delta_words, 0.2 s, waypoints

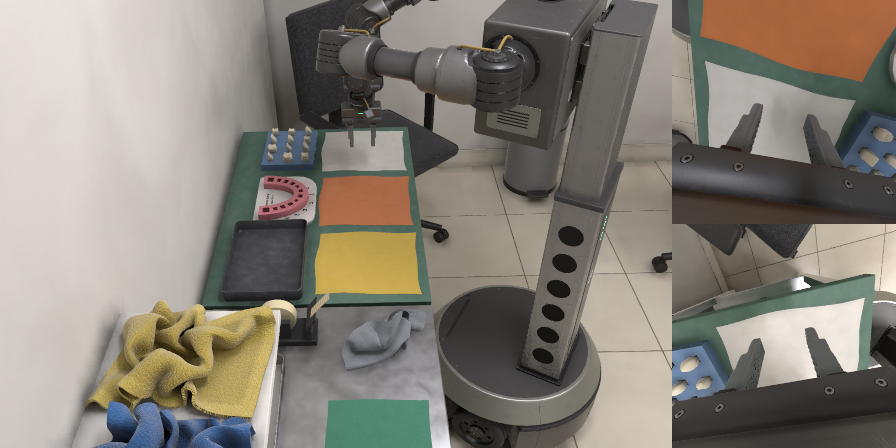R 36 1006 1818, 0 100 0, 100 0 -2, 50. L 29 1005 1621, 1 100 0, -100 1 1, 50. Base. Camera 1096, -3 63 78, 100 5 0

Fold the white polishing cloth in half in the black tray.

R down 40 tipaway 0 L down 40 B500500499
